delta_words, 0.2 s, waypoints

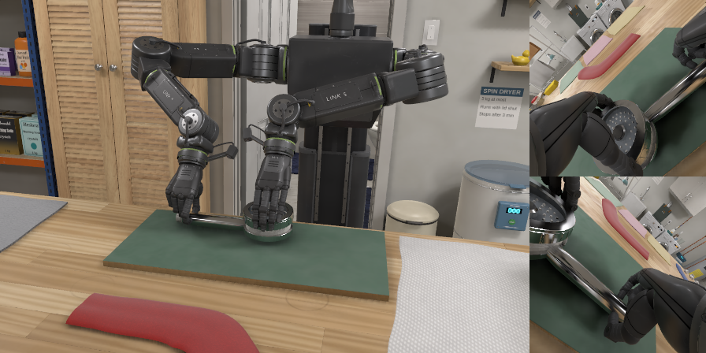R -146 426 923, 0 100 0, -21 0 -98, 12, tips 13 21 91, 15 54 92, 6 38 53, -8 35 47, -18 35 43. L 10 390 890, 1 100 8, 24 -8 97, 81, tips 12 10 103, 18 -95 100, 3 -96 102, -11 -93 101, -24 -89 85. Camera 446, 1 33 94, 100 -2 0

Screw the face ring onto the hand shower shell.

R down 1 tipaway 0 close 12t502516492i503482490m500500500r500500500l500500500 L right 1 down 3 away 3 tipaway 0 close 2t497475502i499517505m500511502r501512503l500500500
